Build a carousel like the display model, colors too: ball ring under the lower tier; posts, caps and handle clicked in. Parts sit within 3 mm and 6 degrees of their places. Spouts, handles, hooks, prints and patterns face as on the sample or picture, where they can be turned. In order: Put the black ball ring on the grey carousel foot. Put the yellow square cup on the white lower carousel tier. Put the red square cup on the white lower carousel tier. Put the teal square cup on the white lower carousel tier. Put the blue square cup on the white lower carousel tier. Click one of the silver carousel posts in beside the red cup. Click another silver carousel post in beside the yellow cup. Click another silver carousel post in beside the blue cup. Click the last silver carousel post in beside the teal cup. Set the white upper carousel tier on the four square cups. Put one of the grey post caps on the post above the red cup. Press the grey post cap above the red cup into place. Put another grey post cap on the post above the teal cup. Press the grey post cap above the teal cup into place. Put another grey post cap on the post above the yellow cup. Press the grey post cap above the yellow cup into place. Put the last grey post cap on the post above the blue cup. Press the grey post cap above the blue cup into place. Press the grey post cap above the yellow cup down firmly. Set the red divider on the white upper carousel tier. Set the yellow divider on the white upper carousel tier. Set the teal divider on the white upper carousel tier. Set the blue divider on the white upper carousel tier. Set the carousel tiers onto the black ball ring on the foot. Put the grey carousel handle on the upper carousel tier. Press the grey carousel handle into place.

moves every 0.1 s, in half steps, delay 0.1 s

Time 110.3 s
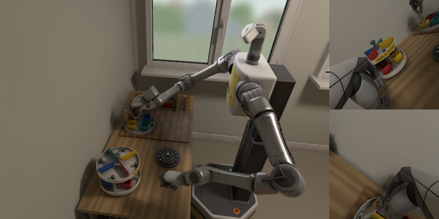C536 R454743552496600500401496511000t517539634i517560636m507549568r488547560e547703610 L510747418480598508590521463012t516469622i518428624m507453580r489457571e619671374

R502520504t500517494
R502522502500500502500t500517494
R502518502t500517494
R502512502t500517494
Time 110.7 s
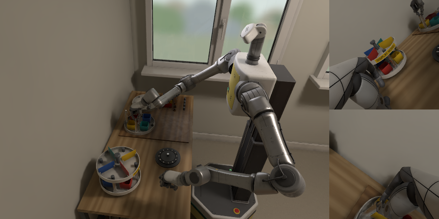C536 R454748553495600500401495511000t517539634i517560636m507549568r488547560e549705609 L510747418480598508590521463012t516469622i518428624m507453580r489457571e619671374

Rt500517494
Rt500516494
Rt500516494
Rt500516494
R502504502t502526489i505474487
R502514502t503534484i507466481
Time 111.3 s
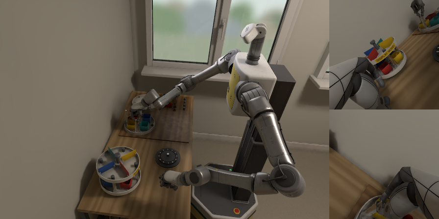C536 R454749553495600500401495511000t517539634i517560636m507549568r488547560e549706609 L511747418480598508590521463012t516469622i518428624m507453580r489457571e619671374

R504526502t503534484i507465481
R504540504t503534484
R505550505t504534484
R505556505t504534483
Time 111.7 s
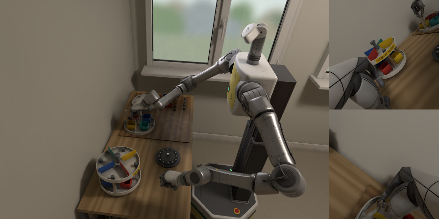C536 R454750552493600500401494510000t517539634i518559635m507549568r488547560e550706608 L511746418480598508590521463012t516469622i518428624m507453580r489457571e619671374

R505562505t504534483e507512495
Rt504534483i507466481e507512495
R492506503500500500500t504534484
Rt504534484 L492502503
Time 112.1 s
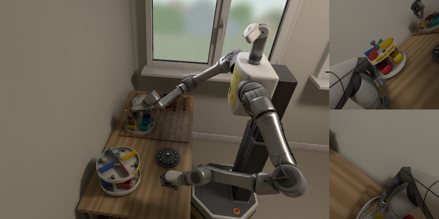C536 R454750552492600500401492510000t517539633i518559635m507549568r488547560e549706609 L512746418480598508590521463012t516469622i518428624m507453580r489457571e619671374

Rt504535483
Rt505537483
Rt505536483
Rt504536483
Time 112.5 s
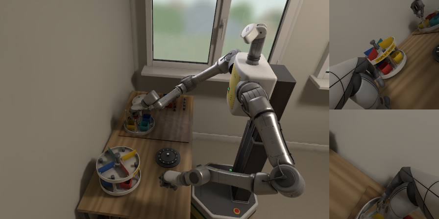C536 R453750552492600500401492510000t516538634i518558635m507549568r488547560e549706609 L511747418480598508590521463012t516469622i518428624m507453580r489457571e619671374

R502506502t504536483
R502504504t505536483
R502502504t504536483
R504500504t504536483
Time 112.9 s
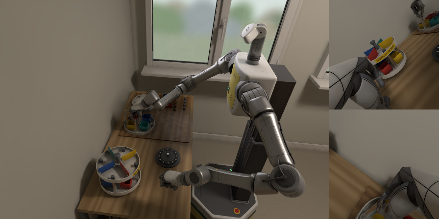C536 R453750552492600500401492510000t516538634i518558635m507549568r488547560e549706609 L510747418480598508590521463012t516469622i518428624m507453580r489457571e619671374

Rt504531487i506471485
R502496502t501513496i502487495
R502490502t500499500i500499500
R502490502i500500499
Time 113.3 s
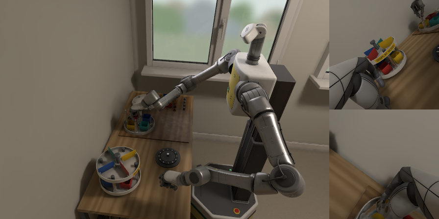C536 R453750552492600500401493510000t516537634i518559635m507549568r488547560e550706609 L510747418481598508590521463012t516469622i518428624m507453580r489457571e619671374

R502490502t500499499i500500499
R502492502i500500499
R502494502t500499500i500502500
R502486502t499495500i499507500m500500502r500499502
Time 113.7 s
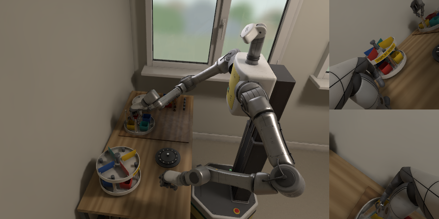C536 R453748552492600500401492510003t516535634i517560635m507549568r488547560e549706609 L510747418480598508590521463012t516469622i518428624m507453580r489457571e619671374

R502472502t499492500i499513500m500498504r501498506
R509460511t499493500m500499508r501497507
R519452522t499497500m500499504r501498507e497484529
R538464548500500498500m500500502r500499505
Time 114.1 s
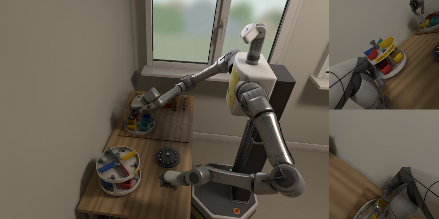C536 R454742554492600500401492510016t515528634i517572635m507547574r489544566e549704613 L510747418481598508590521463012t516469622i518428624m507453580r489457571e619671374

R555484572m499500502
R565500587500500496500r500500502
R569502589
R569502589m500500502e562500581
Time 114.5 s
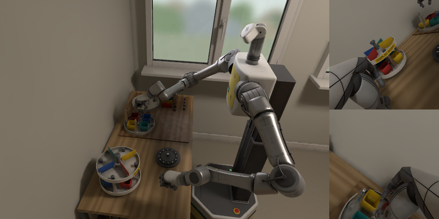C536 R466739569493600500401493510017t515528634i517574635m507547576r489544571e560706629 L510747418480598508590521463012t516469622i518428624m507453580r489457571e619671374

R569502589m500500502
R567502589500500496500m500500502
R567502589m500500502
R569502591500500496500m500500502
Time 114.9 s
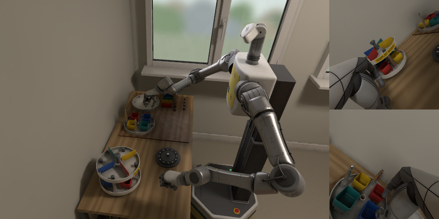C536 R478739585494600500401494510016t515528634i517574635m507547578r490544571e571705642 L510747418480598508590521463012t516469622i518428624m507453580r489457571e619671374

R569502589e577474570
R567500589e576466568
R567500589500502496500m500501501
R566502587
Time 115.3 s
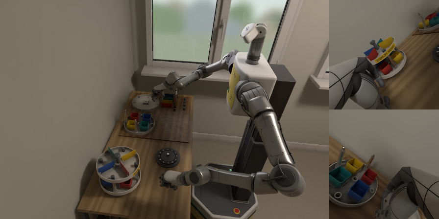C536 R494739606496600500401496510016t515528634i517574635m507546579r490544571e594698660 L510747418480598508590521463012t516469622i518428624m507453580r489457571e619671374

R566502587
R566500587502500498500
R568500587
R566500587500500496500
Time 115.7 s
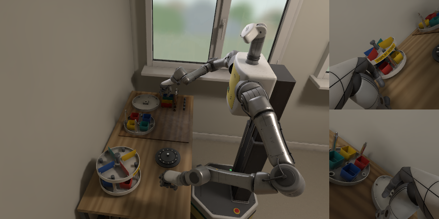C536 R509740624497600500401497511017t515528634i517574635m507547580r490544571e613688671 L510747418480598508590521463012t516469622i518428624m507453580r489457571e619671374

R566500587e579420537
R566502587e574418530
R566502585500500498500e569420522
R554510568e552438514
